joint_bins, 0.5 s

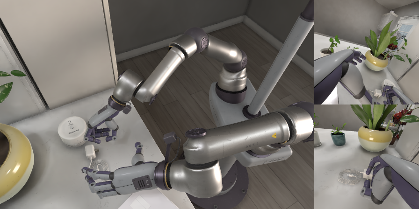R joints -32 56 66 -35 27 66, 681 132 69, 2 48 -88, 100 -6 -1, 1, tips 17 35 113, 25 68 114, 6 36 99, -11 31 89. L joints 5 19 72 27 34 12, 640 290 259, 36 -75 -56, -91 -40 -4, 106, tips 17 24 129, 30 -126 131, 6 -127 131, -19 -127 127. Camera 600 576 852, -15 -59 -79, -98 20 3

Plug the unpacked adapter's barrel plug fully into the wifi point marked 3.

118 174 70 82 162 144 2 128 128 128 128 128 128 128 128 128 128 128 128 131 148 94 118 155 141 255 128 128 128 128 128 128 128 128 128 128 128 128
